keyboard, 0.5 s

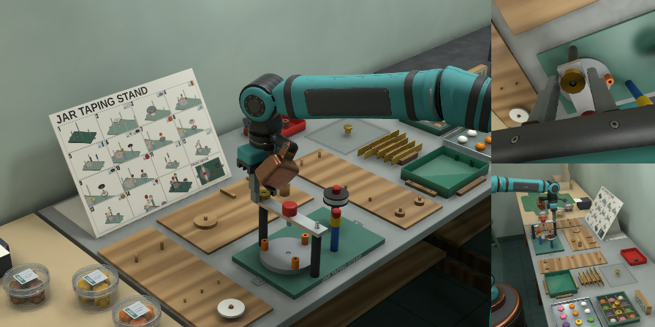R 38 862 1443, 0 100 0, 81 0 59, 37. Base. Camera 997, 0 48 88, 100 0 0

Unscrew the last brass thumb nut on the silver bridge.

> r1 w1 e23
